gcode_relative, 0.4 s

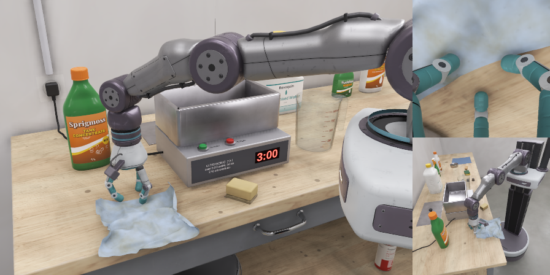R 560 -54 12, -2 0 -100, 93 -36 -2, 45, tips 0 -29 123, 24 14 122, -26 15 123. Camera 165 571 461, 31 -86 -40, -94 -34 -1

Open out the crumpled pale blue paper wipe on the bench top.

G91 G1 X1.4 Y-0.2 Z6.6 A0.1 B-0.6 C-0.5 S28.1
M100 (thumb) 0.0 7.8 -2.0
M100 (index) -15.5 -8.0 -4.1
M100 (middle) 13.9 -7.1 -3.2
